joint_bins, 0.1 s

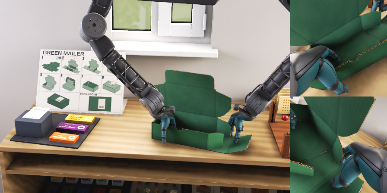R joints -24 55 -71 89 -89 -27 136, 8 -242 24, -15 15 -98, 89 44 -6, 58, tips 15 10 125, 23 85 126, 6 83 126, -10 40 66. L joints -41 13 -59 72 -90 -46 119, -67 14 19, -4 -11 -99, -100 8 4, 73, tips 14 -2 124, 24 -91 126, 6 -90 124, -10 -40 66. Torso joints 695. Base. Camera -1631 -410 867, 88 30 -38, 32 -95 1

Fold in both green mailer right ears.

125 124 126 126 124 122 131 153 128 128 128 128 128 128 128 128 128 128 128 128 128 128 128 128 128 128 128 214 128 128 128 128 128 128 128 128 128 128 128 128 128 128 128 128
